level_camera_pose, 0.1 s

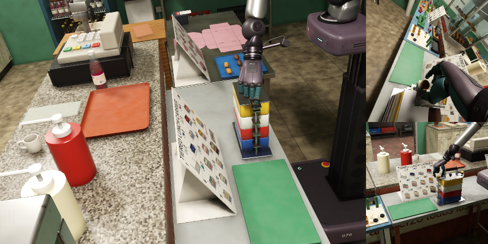R 169 623 986, 0 100 0, -23 0 -97, 22, tips 14 21 124, 15 72 125, 6 43 74, -10 40 66, -21 39 59. Base. Camera 872, -7 56 82, 99 13 0
R542656497500600500477500403022t500500500i500500500m500500500r500500500l500500500 B500500500

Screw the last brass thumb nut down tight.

R542656497500600500477500403015t501504500i500495500l500500499
